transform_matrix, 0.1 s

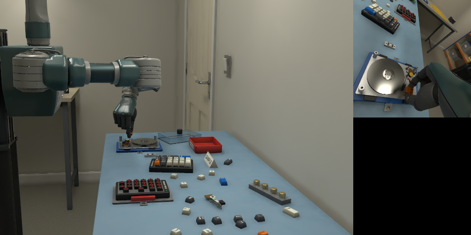R 339 147 897, 1 -1 -100, -35 -94 0, 2, tips 15 34 125, 17 58 126, 7 45 63, -10 41 56, -22 42 51. Base. Camera 297 -1285 1246, 15 97 -20, 99 -15 1
matrix: 0.937 -0.350 0.012 0.339 -0.350 -0.937 -0.006 0.147 0.013 0.002 -1.000 0.897; gripper: 0.002; thumb: 0.015 0.034 0.125; index: 0.017 0.058 0.126; middle: 0.007 0.045 0.063; ring: -0.010 0.041 0.056; little: -0.022 0.042 0.051
base: 0.000 0.000 0.000

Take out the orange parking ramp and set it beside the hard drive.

matrix: 0.937 -0.350 0.011 0.339 -0.350 -0.937 -0.007 0.146 0.013 0.003 -1.000 0.898; gripper: 0.000; thumb: 0.016 0.052 0.118; index: 0.019 0.040 0.119; ring: -0.010 0.043 0.055; little: -0.021 0.041 0.052
